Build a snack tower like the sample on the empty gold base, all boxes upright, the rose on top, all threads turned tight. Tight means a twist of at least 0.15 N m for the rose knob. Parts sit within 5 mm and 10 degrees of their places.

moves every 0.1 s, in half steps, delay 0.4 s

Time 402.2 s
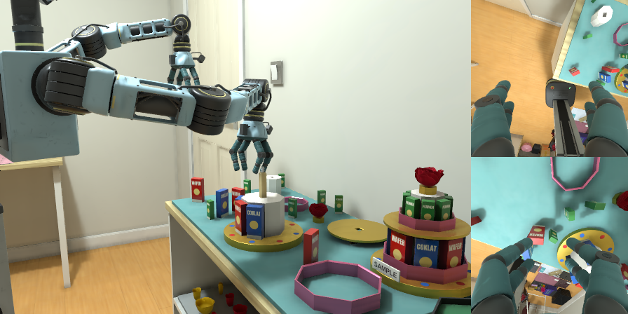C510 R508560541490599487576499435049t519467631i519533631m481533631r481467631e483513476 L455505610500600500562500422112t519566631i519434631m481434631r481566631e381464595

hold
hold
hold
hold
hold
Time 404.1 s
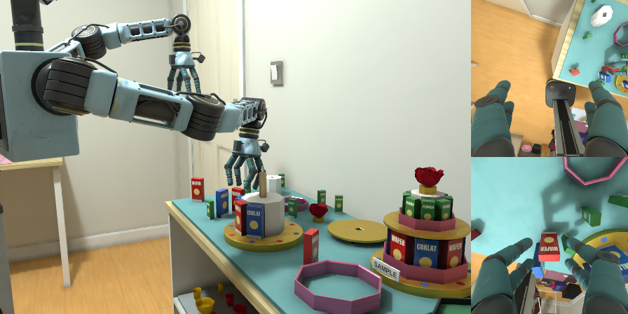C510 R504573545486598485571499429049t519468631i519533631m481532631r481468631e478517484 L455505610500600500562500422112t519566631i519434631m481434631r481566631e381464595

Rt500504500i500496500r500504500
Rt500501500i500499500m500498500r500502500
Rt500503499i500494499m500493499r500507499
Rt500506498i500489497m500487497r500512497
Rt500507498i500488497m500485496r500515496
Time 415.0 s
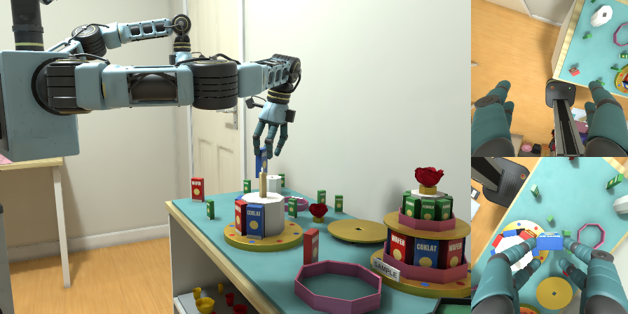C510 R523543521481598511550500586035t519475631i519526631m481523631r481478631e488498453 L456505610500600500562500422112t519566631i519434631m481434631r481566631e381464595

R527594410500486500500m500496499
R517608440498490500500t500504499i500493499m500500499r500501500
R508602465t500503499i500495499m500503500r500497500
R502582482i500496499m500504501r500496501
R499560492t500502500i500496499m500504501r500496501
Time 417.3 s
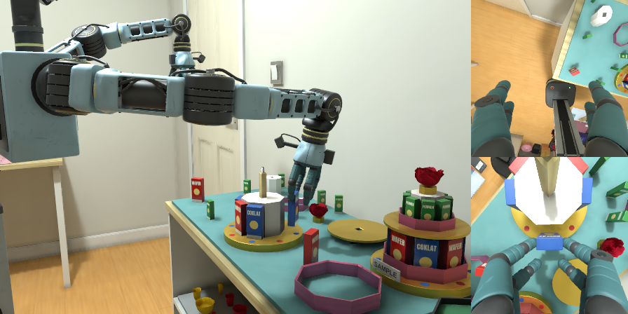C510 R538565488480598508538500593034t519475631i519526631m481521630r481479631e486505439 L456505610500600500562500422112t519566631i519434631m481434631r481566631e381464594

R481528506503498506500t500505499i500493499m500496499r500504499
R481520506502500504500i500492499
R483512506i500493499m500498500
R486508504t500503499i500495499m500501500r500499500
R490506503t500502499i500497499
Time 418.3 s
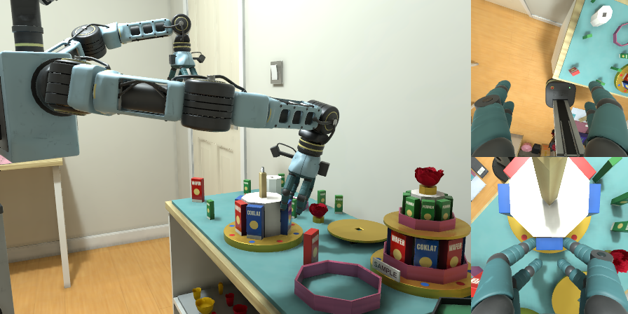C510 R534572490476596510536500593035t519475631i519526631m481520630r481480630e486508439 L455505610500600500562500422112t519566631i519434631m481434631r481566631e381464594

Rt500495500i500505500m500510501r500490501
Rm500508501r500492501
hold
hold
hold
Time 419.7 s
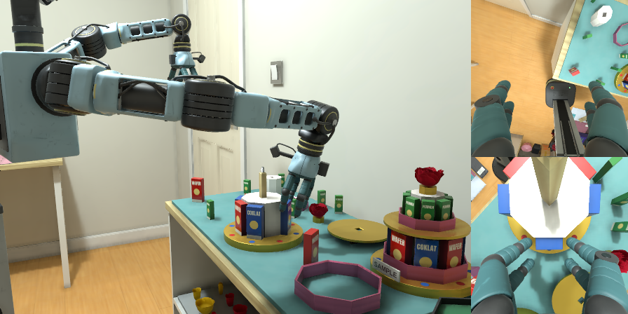C510 R534571489476597510536500593050t519467631i519533631m481532631r481467631e486508438 L456505610500600500562500422112t519566631i519434631m481434631r481566631e381464594

R521442407500516498500e488472455
R515468373500518498500
R508496350500520500500
R503514346498520500500
R502532365498518500500
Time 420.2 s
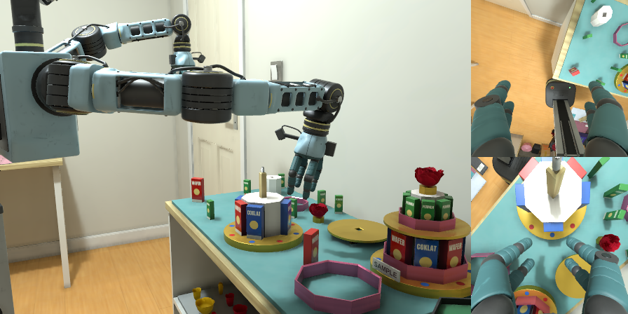C510 R539559484481598509540500592050t519467631i519533631m481532631r481467631e486504436 L456505610500600500562500422112t519566631i519434631m481434631r481566631e381464594

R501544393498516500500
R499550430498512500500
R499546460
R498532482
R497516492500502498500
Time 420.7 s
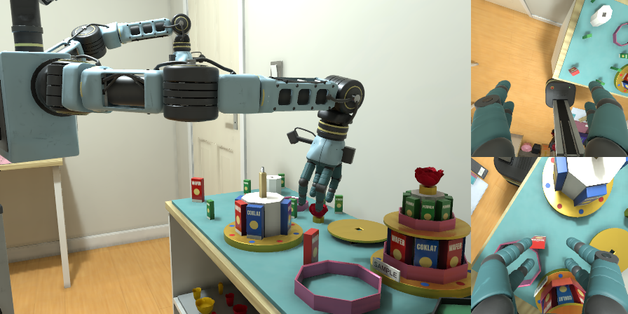C510 R541561454482598511552500585050t519467631i519533631m481532631r481467631e479502420 L455505609500600500562500422112t519566631i519434631m481434631r481566631e381464594

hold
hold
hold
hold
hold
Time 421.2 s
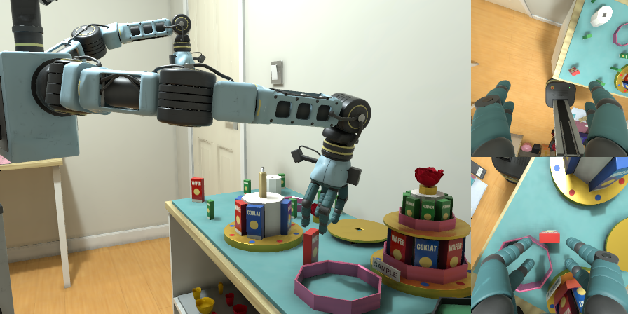C510 R542567449483598512555500583050t519467631i519533631m481532631r481467631e478504419 L456505610500600500562500422112t519566631i519434631m481434631r481566631e381464594

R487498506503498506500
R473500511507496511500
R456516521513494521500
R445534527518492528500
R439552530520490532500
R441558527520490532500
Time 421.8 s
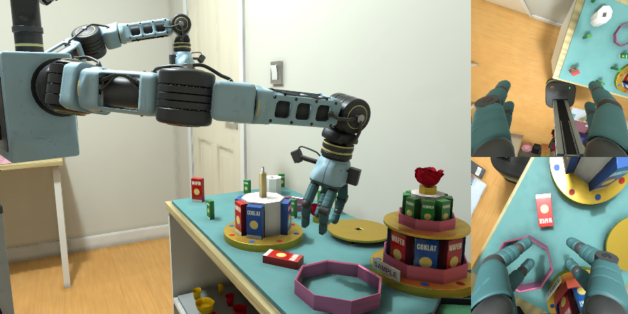C510 R541567449483598512555500583050t519467631i519533631m481532631r481467631e478504419 L456505610500600500562500422112t519566631i519434631m481434631r481566631e381464594

R454554522515492526500
R467544514513494521500
R481528508
hold
hold
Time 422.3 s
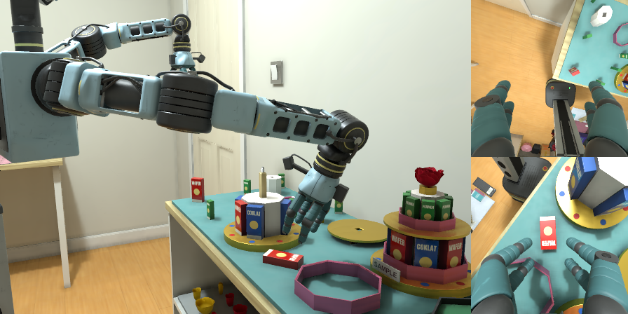C510 R530575454463590521550500587050t519467631i519533631m481532631r481467631e479508421 L456505610500600500562500422112t519566631i519434631m481434631r481566631e381464594

hold
hold
R498512498
R500526498
R500538498
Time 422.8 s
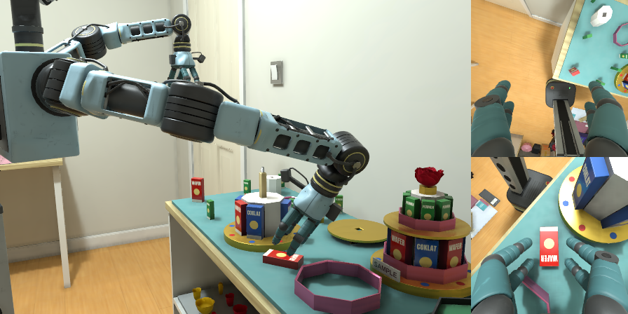C510 R527580456456586524548500588050t519467631i519533631m481532631r481467631e480510424 L455505610500600500562500422112t519566631i519434631m481434631r481566631e381464594

R498540500i500499500m500499500r500501500
R498534500t500504499i500494499m500494499r500506499
R496526500t500505500i500495500m500495500r500505500
Rt500504500i500498500m500499500r500501500
Rt500504500i500493499m500494499r500506499
Rt500504500i500495500m500496500r500504500
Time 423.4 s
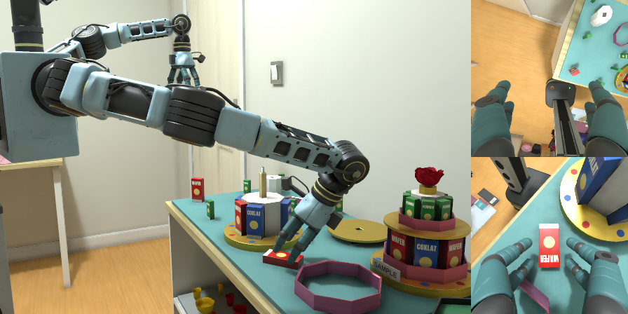C510 R528585455456586524548500588050t519467631i519533631m481532631r481467631e481513426 L456505610500600500562500422112t519566631i519434631m481434631r481566631e381464594

Rt500504500i500495500m500496500r500504500
Rt500504500i500496500m500501500r500499500
Rt500502500i500499500m500500501r500500501
Rt500502499i500495499m500494499r500506499
Rt500505498i500490497m500488497r500512497
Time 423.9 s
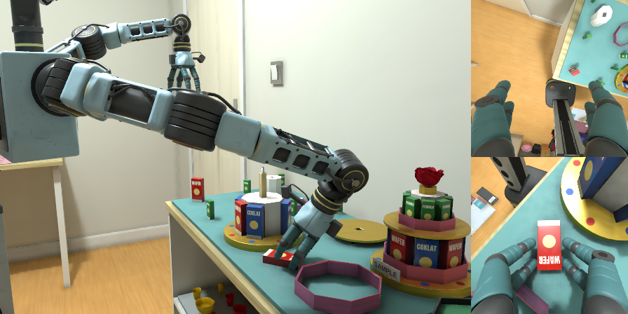C510 R527589455456586524548500588036t519473631i519525631m481526630r481474630e481514427 L455505610500600500562500422112t519566631i519434631m481434631r481566631e381464594

Rt500508498i500487496m500485496r500516496
Rr500514496
Rt500503499m500486496
Ri500498499
R496490500t500495503i500511504m500496501r500503501
R498480500498498496500r500504501
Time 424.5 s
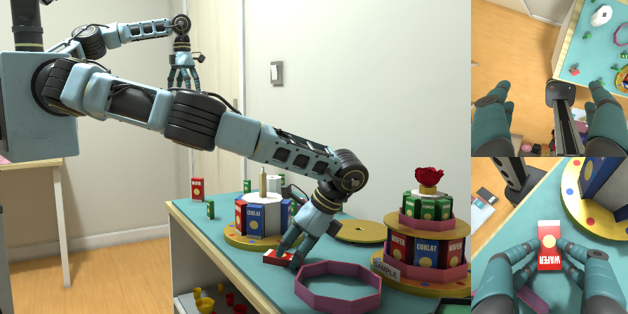C510 R527589455456586524548500588017t519481629i519515629m481525631r481476631e481514427 L456505610500600500562500422112t519566631i519434631m481434631r481566631e381464594

R504468503490492481500t500496502m500495500
R511460507481482464500m500494499r500506499e486456455
R520456512475474445500m500493499r500507499
R526456515472468433500m500492498r500508498
R530458518473464425500m500491498
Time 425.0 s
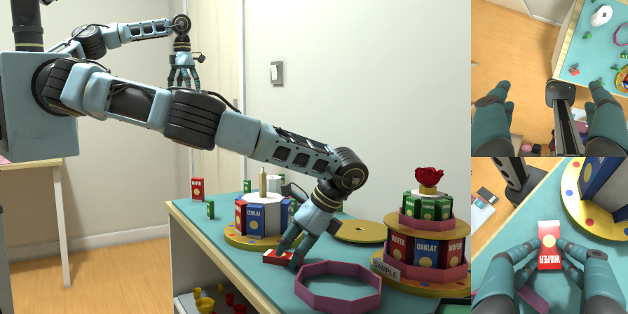C510 R528587455457587523548500588022t519480631i519518630m481525632r481475632e481514427 L456505610500600500562500422112t519566631i519434631m481434631r481566631e381464594

R535460520476464420500r500509498
R537462520480464418500m500490498r500510497
R537466520484464417500
R539468519488462417500m500489497r500511497
R538470517492462416500m500488497r500511497
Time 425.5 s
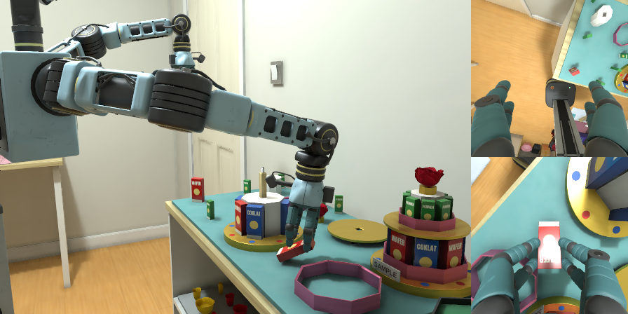C510 R533580457493600502530501595025t519479631i519521631m481525632r481475632e476505416 L455505610500600500562500422112t519566631i519434631m481434631r481566631e381464594

R540478517496462416500r500512496
R540488517500464417500m500487496
R532506514503466425500m500486496r500513496
R522520511504470435500
R509528507506476451500m500485495r500514496
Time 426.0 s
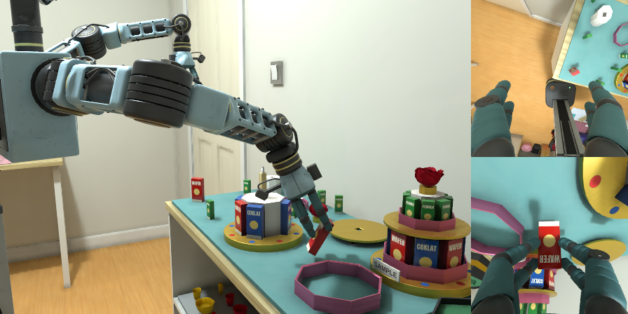C510 R543573460549587498505500600025t519479631i519521631m481525632r481476632e469502407 L455505610500600500562500422112t519566631i519434631m481434631r481566631e381464594

R502530504506482463500
Rm500484495r500515496
R498510500m500484495
R498502500500498496500r500516495
Rm500483494
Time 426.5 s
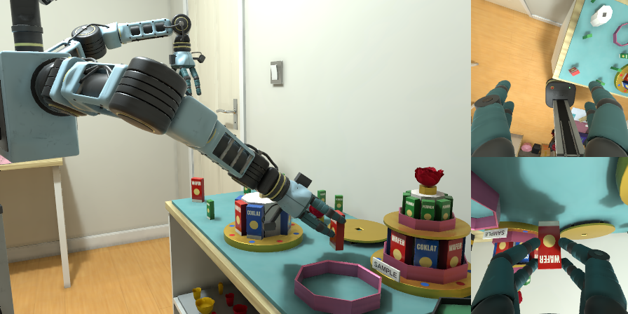C510 R550575463583554514483499599025t519479631i519521631m481524632r481476632e466503404 L456505610500600500562500422112t519566631i519434631m481434631r481566631e381464594

Rr500517495
Rm500482494r500518495
Rr500518494
R498500498m500482494r500519494
R496506499499500506500m500481494
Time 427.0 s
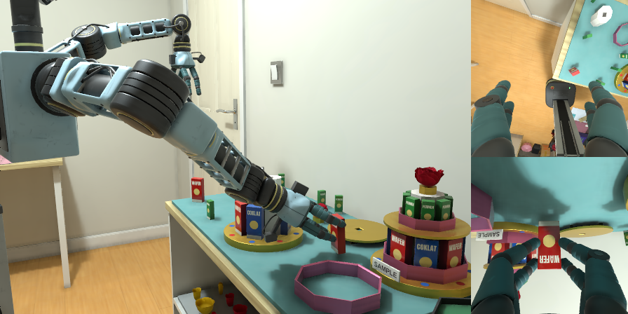C510 R550577464585550517481500598025t519479631i519521631m481524631r481476632e467504404 L455505610500600500562500422112t519566631i519434631m481434631r481566631e381464594

R494512499499500510500r500520494
R496514499499500510500m500480493r500520493
R496512499r500521493
R496508500
R496506500t500493500i500507500m500485494r500515494
Rt500488500i500512500m500492496r500509496
Rm500494496r500507496
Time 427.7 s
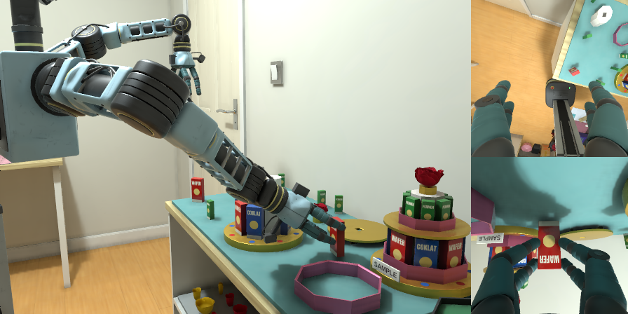C510 R550579463583553516481499598025t519479631i519521631m481523631r481476632e467504405 L455505610500600500562500422112t519566631i519434631m481434631r481566631e381464594

Rm500495497r500505497
Rm500496498r500504498
Rm500498499r500502498
Rm500499499r500501499
Rm500501500r500499500
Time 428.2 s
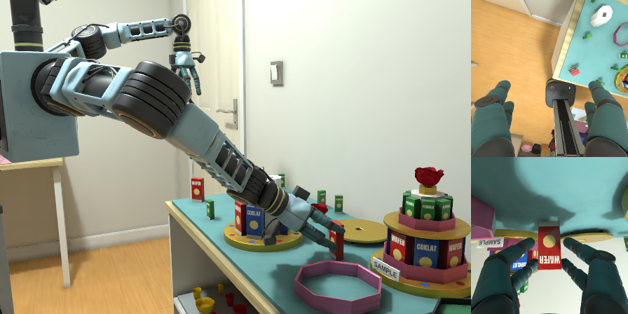C510 R550580463582554516481499598044t519469631i519530631m481525630r481476630e467504405 L455505610500600500562500422112t519566631i519434631m481434631r481566631e381464594

Rm500502500r500498500
Rm500503501r500497501
Rm500504501r500496501
Rm500505501r500495501
Rr500495501
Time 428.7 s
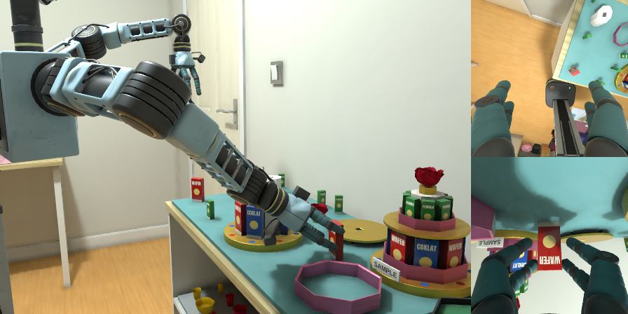C510 R550580463582554516481499598049t519467631i519533631m481526629r481474629e467504405 L456505610500600500562500422112t519566631i519434631m481434631r481566631e381464594

Rm500503501
hold
R494494499
R488488497
R477474497
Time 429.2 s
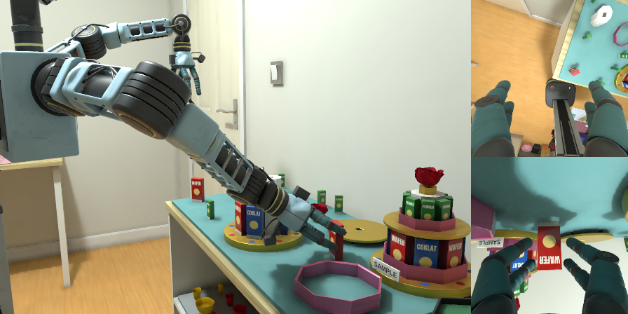C510 R550580463582554516481499598049t519467631i519533631m481532631r481468631e467504405 L455505610500600500562500422112t519566631i519434631m481434631r481566631e381464594

R467456496
R469448494497500510500
R477452493495500527500
R492460497491500543500
R502466500489498558500
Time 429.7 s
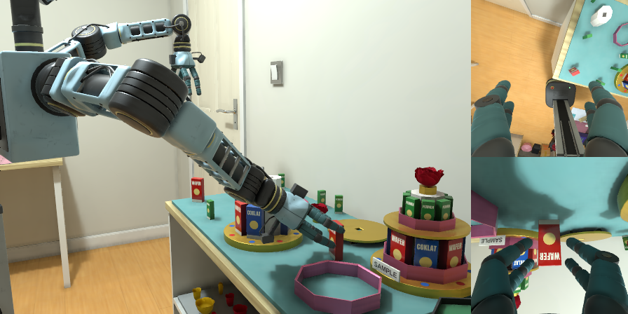C510 R547577463582554517481499598049t519467631i519533631m481533631r481467631e465503403 L456505610500600500562500422112t519566631i519434631m481434631r481566631e381464594

R509468505488498568500
R513470506487496574500
R513470510487496576500
R518472512487496576500
R516478512489496572500e578516591
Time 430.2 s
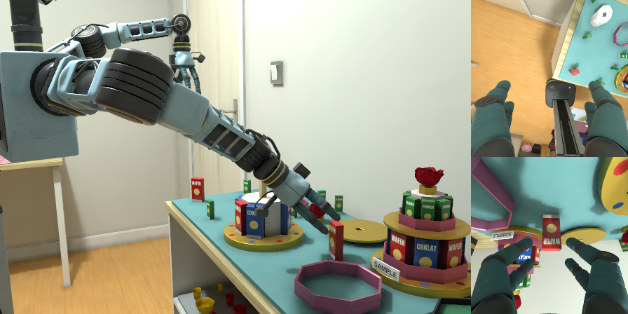C510 R545570461568573512482501598049t519467631i519533631m481533631r481467631e462499400 L455505610500600500562500422112t519566631i519434631m481434631r481566631e381464594

R513488510490498564500e573516600
R511494507490498552500e560510593
R506502503491498539500
R502504502493500525500
R498502502496500513500
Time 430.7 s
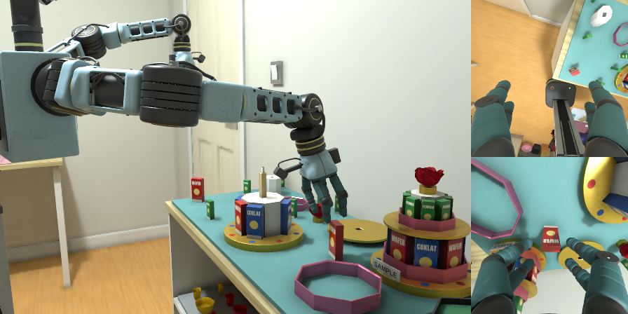C510 R548566462523597505480500598049t519467631i519533631m481533631r481467631e473503412 L456505610500600500562500422112t519566631i519434631m481434631r481566631e381464594

hold
hold
hold
hold
R496512500500508500500
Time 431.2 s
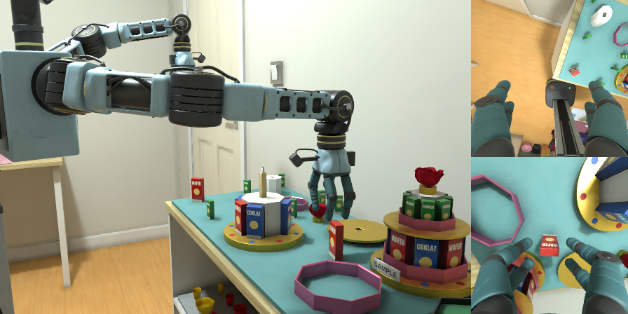C510 R549566463500600500479500598049t519467631i519533631m481533631r481467631e482505426 L456505610500600500562500422112t519566631i519434631m481434631r481566631e381464595

R492526501500514500500
R492538501500514500500
R494540501i500499500m500499500
R496534500t500504499i500494499m500494499r500506499
R496524500t500505500i500495500m500495500r500504500
R496514500t500505500i500495500m500495500r500505500
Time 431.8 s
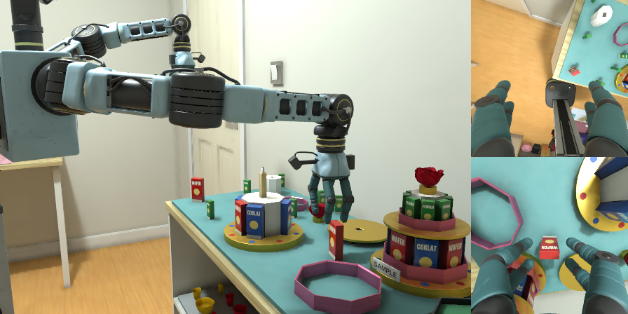C510 R549569463500600500483500599049t519467631i519533631m481533631r481467631e482505426 L455505610500600500562500422112t519566631i519434631m481434631r481566631e381464595

Rt500504500i500496500m500495500r500504500
Rt500504500i500496500m500495500r500504500
Rt500504500i500496500m500496500r500504500
Rt500499500i500499500m500499500r500500501
Rt500502499i500496499m500494498r500505499
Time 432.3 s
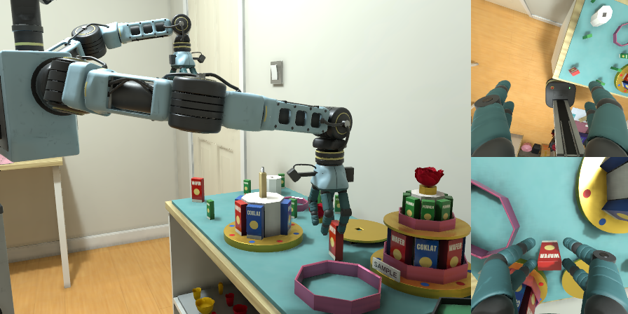C510 R549575463500600500486500599038t519473631i519527631m481527631r481472631e482507427 L456505610500600500562500422112t519566631i519434631m481434631r481566631e381464595

Rt500505499i500491498m500489497r500511498
Rt500509498i500487496m500485496r500515496
Rm500486496
R496496500t500503499i500494498
R496488500t500495502i500509503m500499500r500503500
R496478500500496498500m500499501
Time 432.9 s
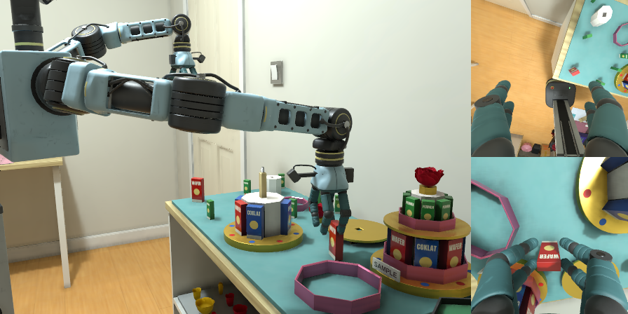C510 R549575463500600500486500599028t519477630i519521630m481524631r481474631e482507427 L456505610500600500562500422112t519566631i519434631m481434631r481566631e381464595

R490470503500480498500r500504500
R483464508500460500500r500505500
R473462511500440500500m500496500r500506500
R466464516500426500500m500495499
R460466519500418500500m500494499r500506499
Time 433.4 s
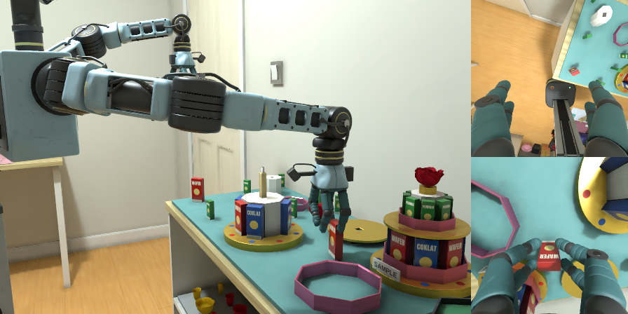C510 R549573463500600500484500599025t519479631i519520630m481525631r481474631e482507426 L456505610500600500562500422112t519566631i519434631m481434631r481566631e381464595

R456470519500416500500
R456470519500416502500m500493498r500506498
R456472521500416502500m500492498r500507498
R456472521500416502500
R454474522500414500500m500492498
